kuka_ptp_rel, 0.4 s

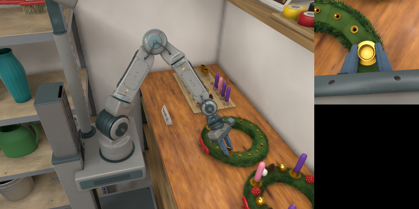R joints -35 37 -50 123 5 8 47, 545 -147 64, 33 -47 -82, -81 -58 0, 27. Torso joints 504. Base. Camera 85 -814 909, 16 78 -61, 97 -22 -2

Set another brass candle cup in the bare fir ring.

GRIP(37.3)
